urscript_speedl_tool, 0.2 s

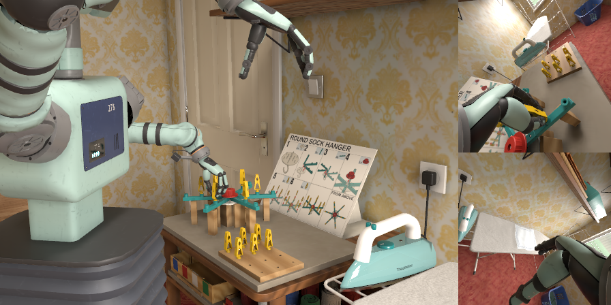R 71 29 757, 0 100 0, 98 0 -20, 81, tips 13 -10 103, 18 89 104, 3 90 105. L -56 423 1417, 0 100 1, -90 0 44, 7, tips 11 -29 104, 18 -47 105, 4 -49 104. Base. Camera 567, -1 20 98, 100 3 0

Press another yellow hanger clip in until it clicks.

speedl(in_tool([0.001, 0.002, 0.000, 0.00, 0.00, 0.00]), a=5) # right
rq_move(0) # right
set_thumb([0.000, 0.000, 0.000]) # right
set_index([0.000, 0.000, 0.000]) # right
set_middle([0.000, 0.000, 0.000]) # right
speedl(in_tool([0.001, 0.000, -0.035, 0.00, 0.00, 0.00]), a=5) # left
rq_move(255) # left
set_thumb([0.000, 0.000, 0.000]) # left
set_index([0.000, 0.000, 0.000]) # left
set_middle([0.000, 0.000, 0.000]) # left
set_base([0.000, 0.000, 0.00])
